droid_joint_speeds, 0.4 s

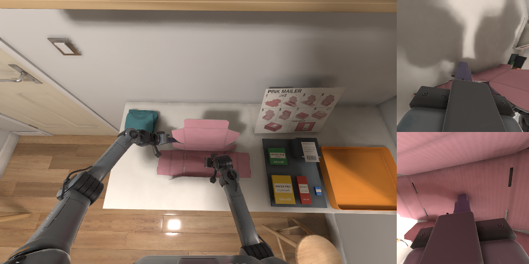R joints -11 -9 -9 84 -6 -63 13, 381 -59 17, 17 25 -95, -1 -97 -26, 0. L joints 31 26 -51 49 -47 4 82, 512 150 35, 19 -64 -75, -3 -77 64, 0. Torso joints 665. Base. Head 0 69. Camera 217 0 933, 37 0 -93, 0 -100 0

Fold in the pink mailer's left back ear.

[0.02, 0.00, 0.01, -0.01, 0.00, -0.01, 0.00, 1.00, -0.43, 0.28, 0.16, 0.71, 0.26, -0.28, 0.12, 1.00, -0.001, 0.000, 0.000, 0.000, 0.00, 0.00]
